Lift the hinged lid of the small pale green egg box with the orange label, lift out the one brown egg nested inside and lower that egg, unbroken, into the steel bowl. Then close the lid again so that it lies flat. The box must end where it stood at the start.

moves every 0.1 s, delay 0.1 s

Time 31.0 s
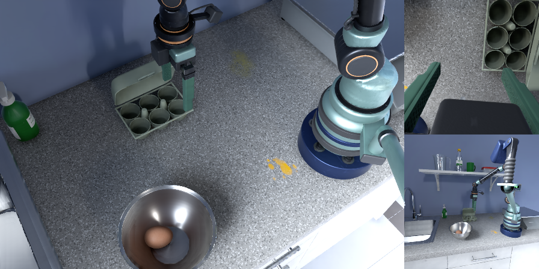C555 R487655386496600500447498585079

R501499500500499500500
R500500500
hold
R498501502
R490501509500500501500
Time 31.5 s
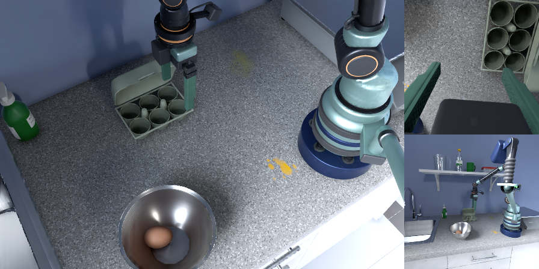C555 R487655386496600500446498584079

R480501518
R473502525500500502500
R470503528501500502500
R469504529501500503500
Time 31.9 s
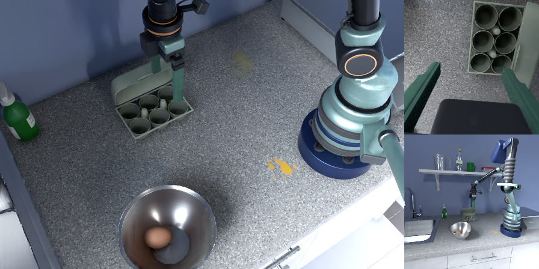C555 R478656395494600501446496584079

R470506527
R478513520501500502500
R488520510
R497519499
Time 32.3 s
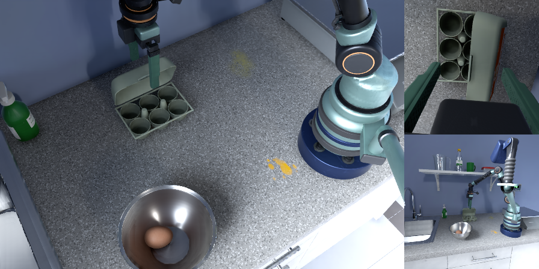C555 R467660404492600502447494584079

R504514491
R510508485500500500500
R513505482500500499500
R516507478499500498500
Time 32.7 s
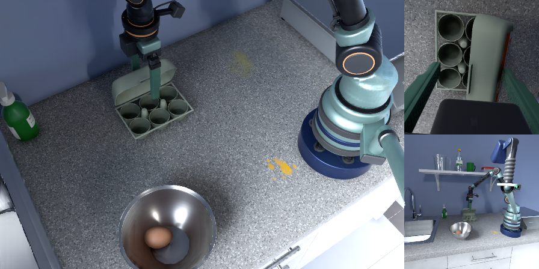C555 R469665400492600502447494584079

R517511477499500496500
R516515478499500496500
R514518481499500497500
R512517485500500497500
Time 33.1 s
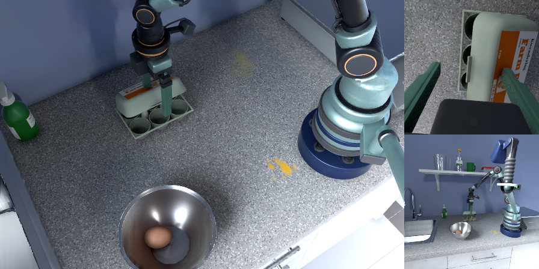C555 R476671391496600500446498584079

R508514491500500498500
R505511494500500498500
R503508496
hold
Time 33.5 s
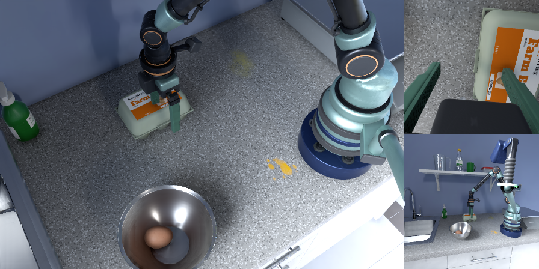C555 R479676387500600500446500584079

hold
hold
R500490500
R500478499
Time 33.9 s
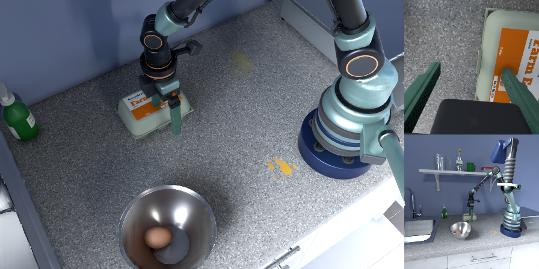C555 R479675387500600500446500584079

R502469496
R505466493
R508466487
R511468483
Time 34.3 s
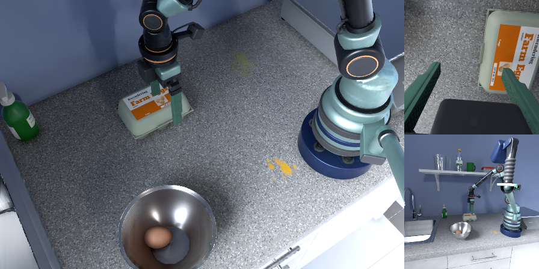C555 R481661383499600500446500584079

R510475485
R507483489
R504491494
R502497498
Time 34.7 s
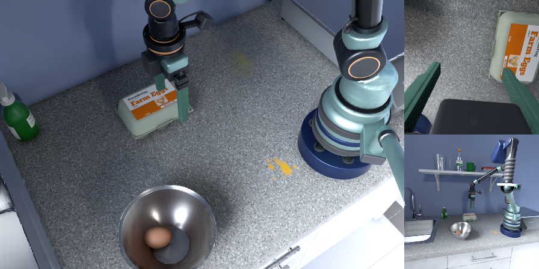C555 R485653378499600500446500584079

hold
hold
hold
hold
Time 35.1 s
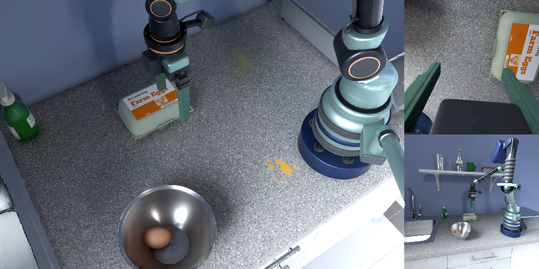C555 R485653378500600500446500584079

hold
hold
hold
hold
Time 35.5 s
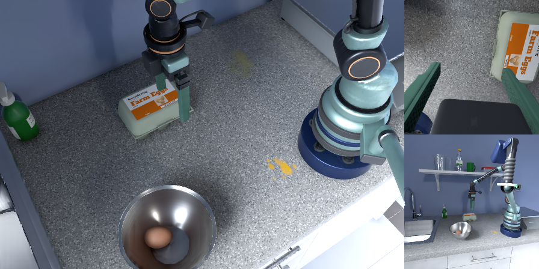C555 R485653378500600500446500584079

done
